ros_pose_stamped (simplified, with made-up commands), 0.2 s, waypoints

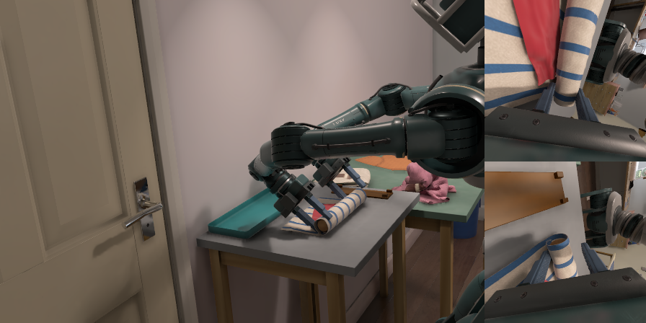R 392 -100 42, -74 10 -66, -66 0 75, 60. L 393 113 34, -74 -9 -67, -67 -1 74, 39. Base. Camera -193 1271 570, 56 -79 -27, -83 -55 -10
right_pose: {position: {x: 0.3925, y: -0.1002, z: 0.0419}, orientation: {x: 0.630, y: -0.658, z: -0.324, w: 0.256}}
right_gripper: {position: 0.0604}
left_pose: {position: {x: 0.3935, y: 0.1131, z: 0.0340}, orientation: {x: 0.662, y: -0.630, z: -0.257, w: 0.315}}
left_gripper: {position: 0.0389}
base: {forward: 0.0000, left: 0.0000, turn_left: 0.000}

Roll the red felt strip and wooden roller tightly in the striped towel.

right_pose: {position: {x: 0.3925, y: -0.1002, z: 0.0420}, orientation: {x: 0.630, y: -0.658, z: -0.323, w: 0.255}}
left_pose: {position: {x: 0.3939, y: 0.1130, z: 0.0342}, orientation: {x: 0.662, y: -0.630, z: -0.257, w: 0.315}}
left_gripper: {position: 0.0278}
base: {forward: 0.0000, left: 0.0001, turn_left: 0.000}
